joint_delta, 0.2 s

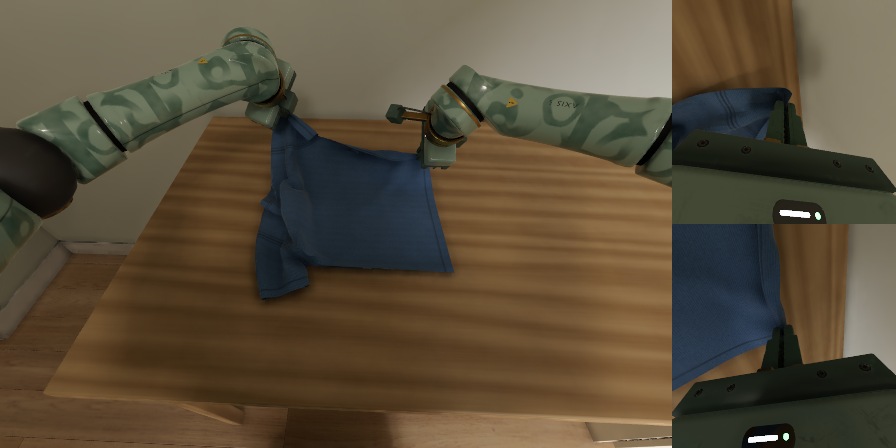R joints 105 29 -98 83 -140 75 -48, 709 -154 876, 57 0 -82, 82 0 57, 4. L joints 97 23 -78 72 66 -77 -37, 772 147 930, 72 0 -69, 64 -37 67, 4. Torso joints 207. Base. Head 3 50. Camera 203 4 1235, 64 3 -77, 5 -100 0

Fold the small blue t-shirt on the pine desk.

R541514507534503533494498 L533514511537525458519498 T477 B500500500 E499499
